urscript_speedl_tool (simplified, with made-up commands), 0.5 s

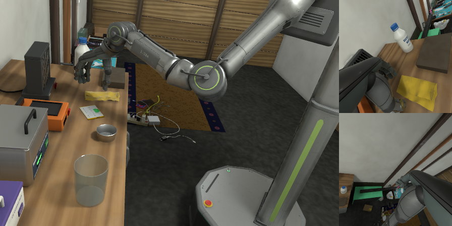R 52 -360 1465, 0 100 0, -87 0 50, 114, tips 18 -13 147, 25 124 148, 5 125 149, -15 125 145, -33 123 122. L -197 496 1013, -1 100 -5, 86 -2 -51, 74, tips 17 -10 148, 25 -102 149, 5 -102 149, -15 -102 145, -33 -104 130. Camera 1365, 8 50 86, 99 -17 0

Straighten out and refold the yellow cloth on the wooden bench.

right: speedl(in_tool([0.000, 0.000, 0.000, 0.00, 0.00, 0.00]), a=5)
right: rq_move(0)
right: set_thumb([0.000, 0.000, 0.000])
right: set_index([0.000, 0.000, 0.000])
right: set_middle([0.000, 0.000, 0.000])
right: set_ring([0.000, 0.000, 0.000])
right: set_little([0.000, 0.000, 0.000])
left: speedl(in_tool([0.004, 0.025, 0.016, -0.03, -0.03, -0.65]), a=5)
left: rq_move(90)
left: set_thumb([0.000, 0.000, 0.000])
left: set_index([0.000, 0.000, 0.000])
left: set_middle([0.000, 0.000, 0.000])
left: set_ring([0.000, 0.000, 0.000])
left: set_little([0.000, 0.000, 0.000])
